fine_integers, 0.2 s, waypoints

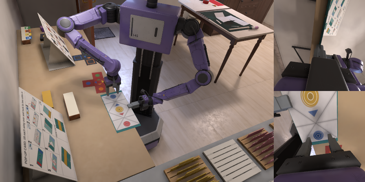R 336 -126 842, 1 0 -100, 66 -76 0, 56. L 379 6 801, 66 -75 0, 0 0 100, 1. Base. Camera 1204 221 1726, -72 -16 -68, -29 95 8
33590,-12642,84211,29411,10984,120,5568,37942,628,80118,14937,5644,5651,69,0,0,0

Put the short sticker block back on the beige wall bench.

38690,-16965,85261,29394,11053,112,8284,37933,569,80129,14949,5657,5646,0,-9,1,1
